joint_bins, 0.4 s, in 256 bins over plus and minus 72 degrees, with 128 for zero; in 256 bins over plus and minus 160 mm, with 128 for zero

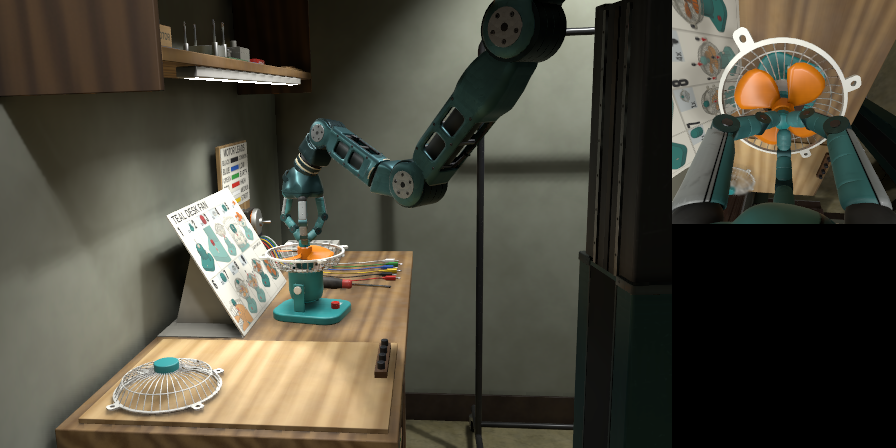R joints 47 34 82 11 -78 165, 463 -377 184, 0 0 -100, -86 51 0, 14, tips 0 -14 149, 11 6 149, -17 10 151. Torso joints 817. Base. Camera 383 1102 495, 1 -98 -19, -100 0 -3

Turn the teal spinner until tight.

128 128 129 130 127 125 38 128 126 129 131 130 128 127 129 128 128 128 128 128
